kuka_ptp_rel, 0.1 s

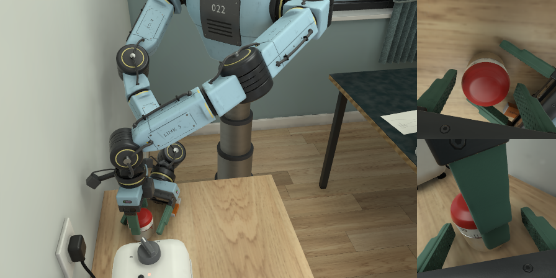R joints 61 -6 -122 57 -14 -51 -58, 561 93 19, 88 29 -38, 31 -95 0, 90. L joints 80 5 -115 43 102 -66 -17, 567 96 57, -1 1 -100, -82 -58 0, 78. Torso joints 455. Camera 933 608 713, -64 -51 -58, -61 79 -2

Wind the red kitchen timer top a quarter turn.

R: PTP_REL {A1 -0.02, A2 -0.04, A3 -0.03, A4 -0.05, A5 0.00, A6 0.03, A7 -0.01}
R: GRIP(50.0)
L: PTP_REL {A1 -0.03, A2 -0.09, A3 0.05, A4 -0.13, A5 0.00, A6 -0.04, A7 -0.08}
L: GRIP(41.0)
